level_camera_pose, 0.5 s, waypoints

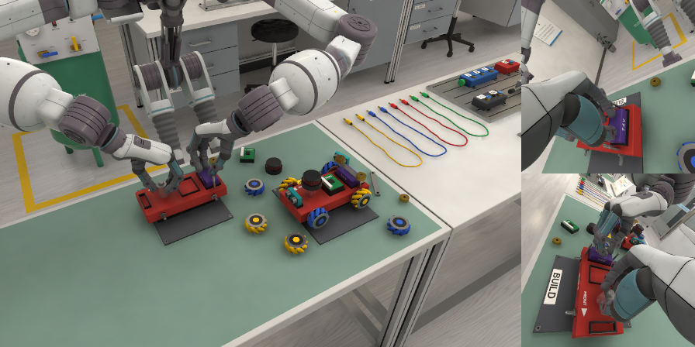R -260 687 779, 3 100 2, 99 -3 12, 17, tips 20 39 153, 34 76 154, 9 76 154. L -146 679 840, -26 95 -16, 83 13 -55, 14, tips 21 -41 153, 34 -75 154, 9 -75 155. Base. Camera 780, -1 64 77, 100 1 0
R435672445503600502599497512017t500500500i500500500m500500500 L463670460474595484583513445014t500500500i500500500m500500500 B500500500

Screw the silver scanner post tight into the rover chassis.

R435672445504600499590496458002t502512496i499495499m500496498 L463673460473595485583515446025t506511503
